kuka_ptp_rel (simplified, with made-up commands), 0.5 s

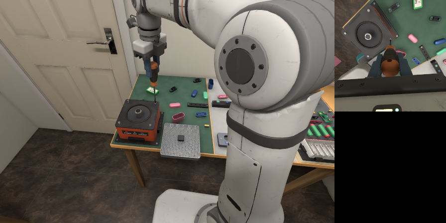R joints -34 13 85 0 82 154, 472 281 266, 1 0 -100, 87 -50 0, 31. Torso joints 352. Base. Head 8 48. Camera 1 161 580, 66 9 -74, 14 -99 0

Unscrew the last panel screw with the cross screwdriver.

PTP_REL {A1 0.10, A2 0.34, A3 -0.46, A4 -0.07, A5 0.33, A6 -61.44}
GRIP(21.6)
